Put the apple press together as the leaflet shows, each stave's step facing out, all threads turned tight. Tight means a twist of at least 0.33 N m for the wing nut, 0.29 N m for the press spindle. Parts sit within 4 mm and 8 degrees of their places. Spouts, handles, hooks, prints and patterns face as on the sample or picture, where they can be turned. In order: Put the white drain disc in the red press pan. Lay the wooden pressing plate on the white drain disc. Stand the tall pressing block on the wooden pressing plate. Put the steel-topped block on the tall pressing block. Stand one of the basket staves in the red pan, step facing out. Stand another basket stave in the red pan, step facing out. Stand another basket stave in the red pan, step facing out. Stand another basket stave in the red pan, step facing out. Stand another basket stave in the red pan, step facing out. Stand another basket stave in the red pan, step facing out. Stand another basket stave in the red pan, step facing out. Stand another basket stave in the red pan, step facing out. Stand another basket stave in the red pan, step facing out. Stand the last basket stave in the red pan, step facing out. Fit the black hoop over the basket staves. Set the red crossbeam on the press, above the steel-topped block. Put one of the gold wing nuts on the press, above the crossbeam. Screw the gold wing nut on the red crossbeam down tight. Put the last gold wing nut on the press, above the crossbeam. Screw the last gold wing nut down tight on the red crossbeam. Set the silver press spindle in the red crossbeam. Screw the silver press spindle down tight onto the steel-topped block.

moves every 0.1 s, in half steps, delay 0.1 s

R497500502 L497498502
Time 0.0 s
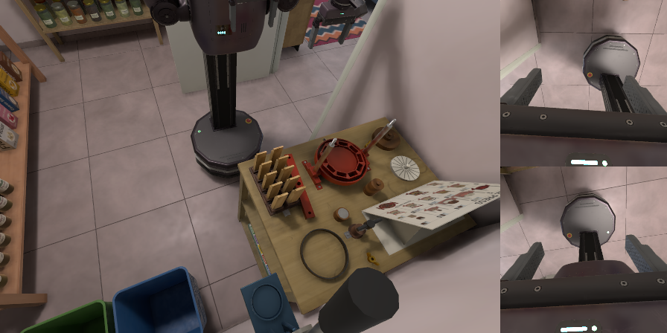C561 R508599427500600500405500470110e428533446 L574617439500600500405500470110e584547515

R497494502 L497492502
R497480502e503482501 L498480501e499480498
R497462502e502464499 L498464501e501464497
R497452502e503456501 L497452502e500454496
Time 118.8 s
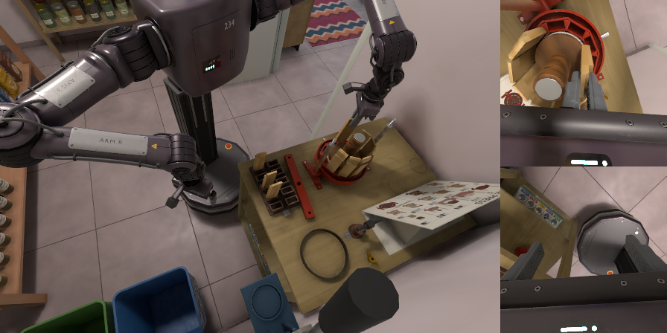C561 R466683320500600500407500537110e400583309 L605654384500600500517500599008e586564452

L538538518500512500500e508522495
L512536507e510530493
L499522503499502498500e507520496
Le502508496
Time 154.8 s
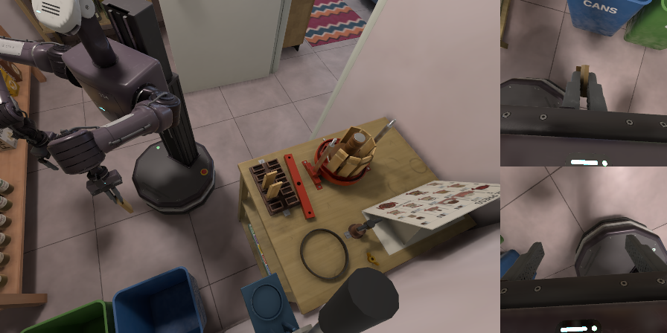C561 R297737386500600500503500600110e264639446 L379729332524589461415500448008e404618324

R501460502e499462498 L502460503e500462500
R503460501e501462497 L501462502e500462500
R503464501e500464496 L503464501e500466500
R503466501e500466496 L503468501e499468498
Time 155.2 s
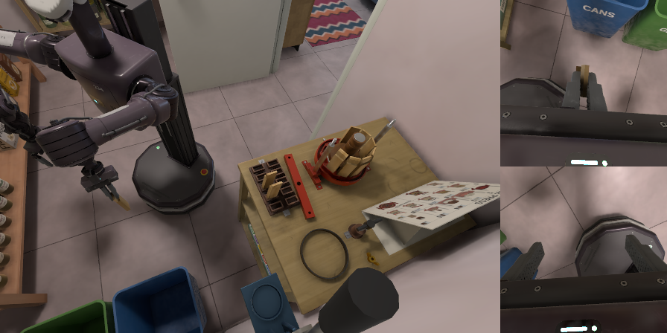C561 R296729387500600500503500600110e264630446 L379720332524589461415500448008e403609324

R500470500e498466494 L503472501e496470498
R501478502e498470494 L503478501e494476499
R503486501e500482496 L501484502e497486499
R503490501e501492497 Le499496498
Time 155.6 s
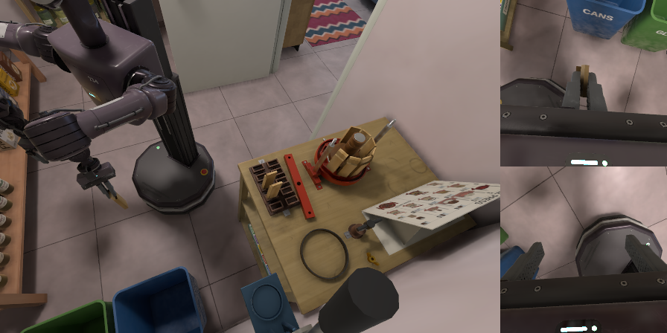C561 R296723387500600500503500600110e264623445 L379714332524589461415500448008e403603324

hold
hold
hold
R501496502 L503494501
R501488502e501490497 L503488501e501488502
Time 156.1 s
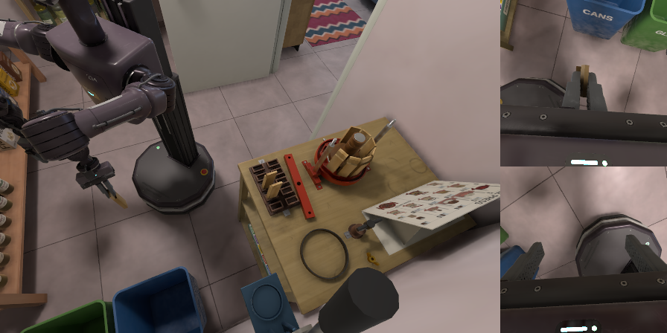C561 R297722387500600500503500600110e264622445 L379714332524589461415500448008e403602324

R503478501e500480496 L503480501e500480500
R503470501e500472496 L503470501e500472500
R503464501e501466497 L501462502e502466499
R502454499e500462500 L501456502e504460500
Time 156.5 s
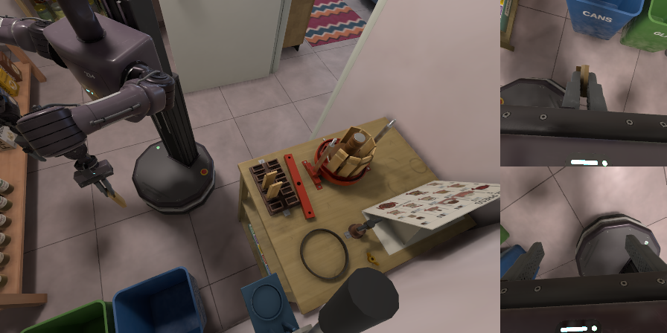C561 R297718387500600500503500600110e264619445 L379709332524589461415500448008e403598324

R501452502e500462500 L503452501e504458500
R501454502e500460500 L503454501e503458501
R503462501e500462496 L503462501e500462500
R503462501e500464496 L503464501e500464500
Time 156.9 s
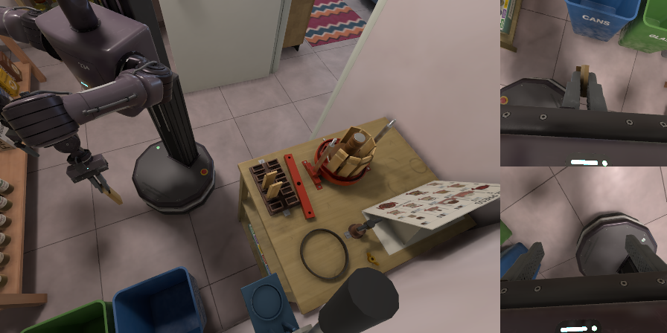C561 R296708387500600500503500600110e264610446 L379700332524589461415500448008e404589324

R503462501e501464497 L500464500e500464500
R503466501e500466496 L501466502e499468498
R501464502e500464496 L503462501e499466498
R501460502e500460496 L503462501e499462498
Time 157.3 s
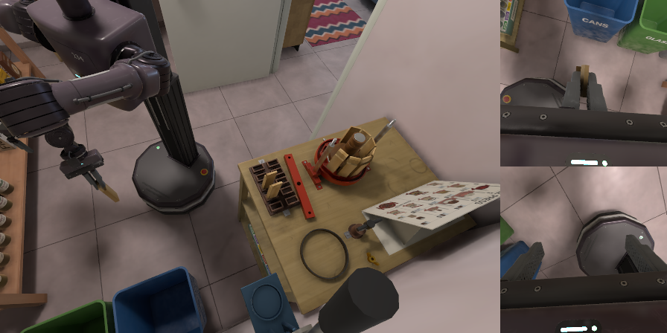C561 R297701387500600500503500600110e264602446 L379693332524589461415500448008e404581324

R503458501e500458496 L503458501e500460500
R503460501e500460496 L503460501e500460500
R503458501e501462497 L503458501e502460499
R503458501e499462498 L503458501e500462500
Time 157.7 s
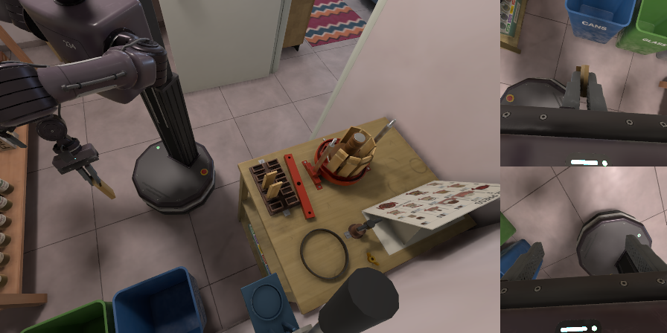C561 R296692387500600500503500600110e264593446 L379683332524589461415500448008e404572324

R503460501e500460496 L503460501e500462500
R501462502e500462496 L501464502e499464498
R501460502e501460497 L501460502e499462498
R503458501e500458496 L503458501e500460500
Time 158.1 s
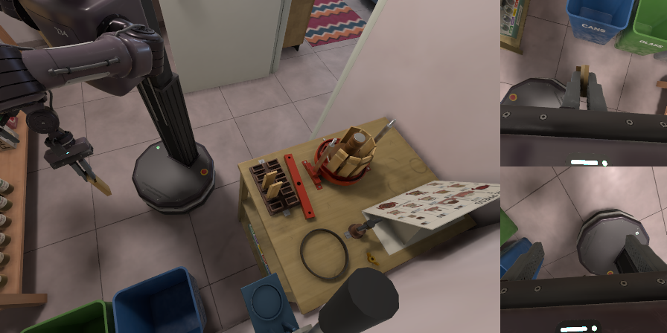C561 R296683387500600500503500600110e264585446 L379675332524589461415500448008e404564324

R503458501e500460496 L504458502e500460500
R503458501e501460497 L504458502e502460499
R503460501e501462497 L503460501e500462500
R503462501e500462496 L503464501e499464498
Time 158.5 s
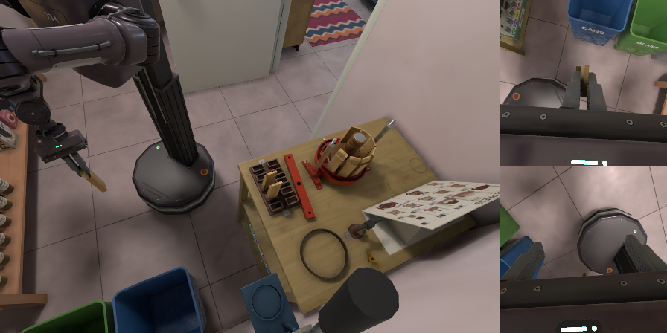C561 R296674386500600500503500600110e264576446 L379666332524589461415500448008e404555324

R503460501e500460496 L503460501e499462498
R503458501e501458497 L503458501e500458500
R504460502e501460497 L503460501e500462500
R504468502e500464496 L504468502e497468499
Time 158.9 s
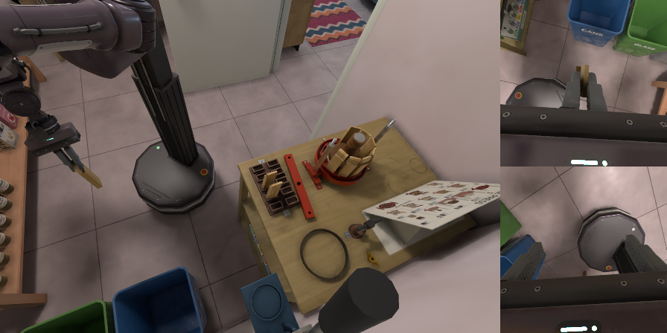C561 R296666386500600500503500600110e264567446 L379657331524589461415500448008e404546324

R503476501e499468491 L501478502e494476499
Re498482494 L501488502e496488498
R501496502 L503496501e499496498
hold
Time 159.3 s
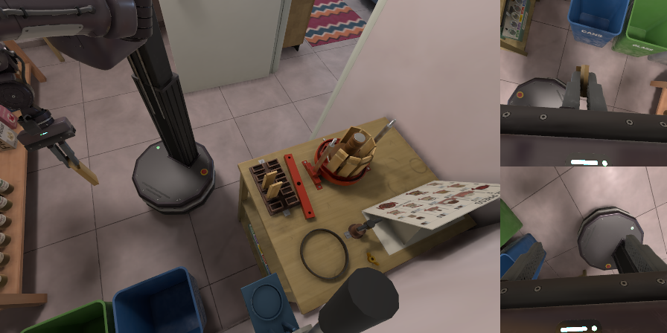C561 R297661387500600500503500600110e264561445 L379652332524589461415500448008e403541324

hold
hold
R503496501
B499503506
B497509517
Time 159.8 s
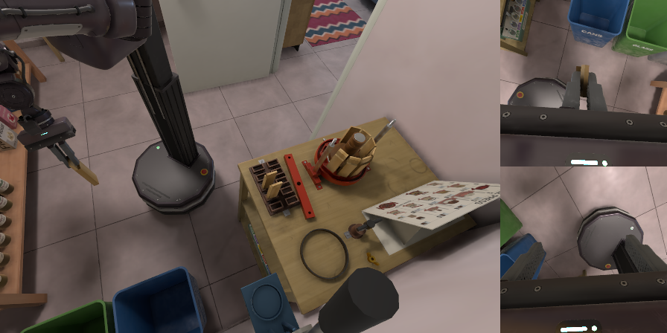C561 R296661387500600500503500600110e264561445 L379652332524589461415500448008e403541324

B495515530
B493520541
B491525551
B490529560
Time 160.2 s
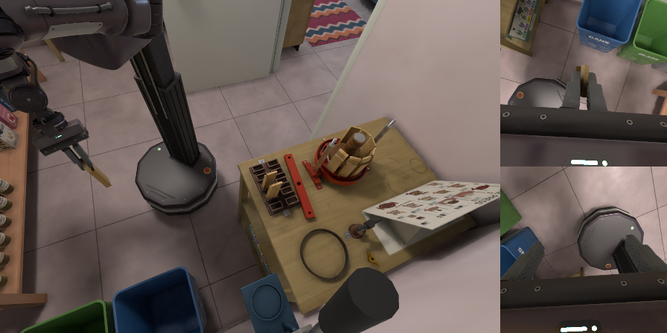C561 R306661378500600500495500600110e269561433 L392652330527589463419500441008e418541324

B488532567
B487534571
B486536574
B486536575
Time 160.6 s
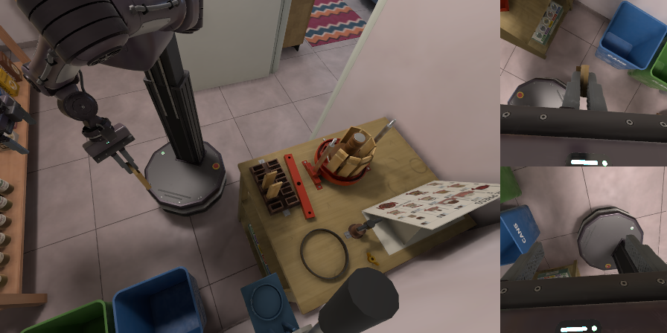C561 R329661361500600500478500598110e285561406 L422652328533589469431500428008e452541328

B486536575
B487534572
B488532567
B489529559
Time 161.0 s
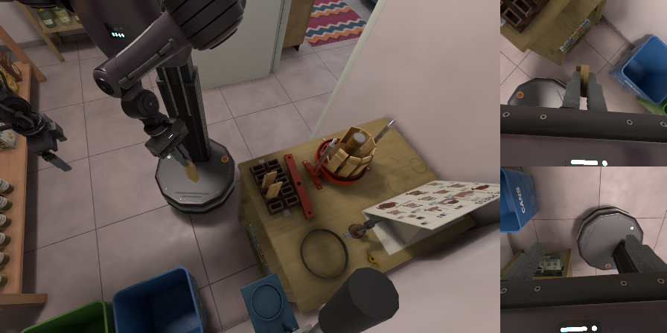C561 R367661345500600500454500589110e310561380 L466652337540589478451500413008e490541342

B491525550
B493520541
B495514530
B497509519
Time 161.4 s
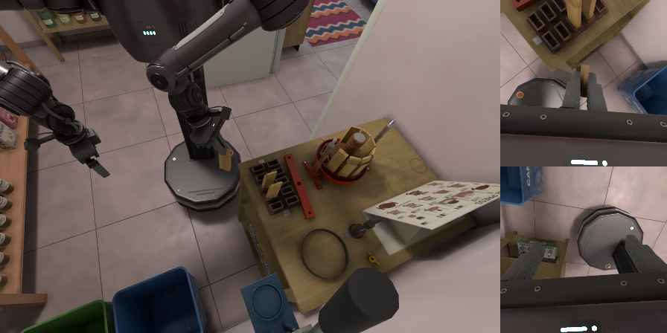C561 R393660340500600500440500580110e330561365 L491652348543589484466500406008e514541357

B499504508
B502504508
B504508517
B506515531
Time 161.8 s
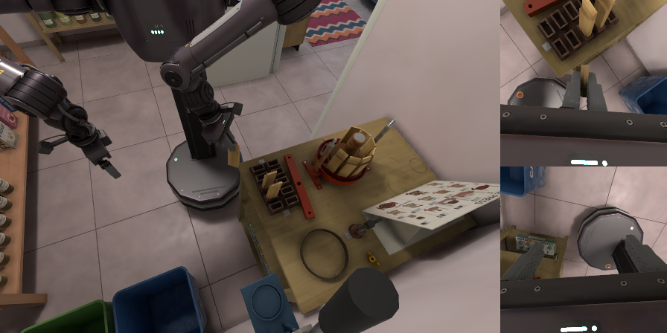C561 R399661339500600500437500577110e336561361 L497652351544589486470500405008e520541361

B508521543
B510526553
B511531561
B512534567
